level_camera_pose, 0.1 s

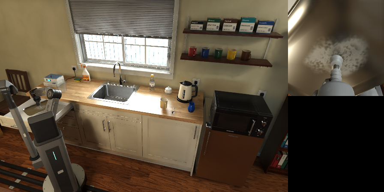R -1141 1103 1639, -5 100 7, 93 2 36, 0. Base. Camera 1288, 0 51 86, 100 1 0
R215776660495600507593502536000 B500500500

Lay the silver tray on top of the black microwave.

R215771660495600507593502536000
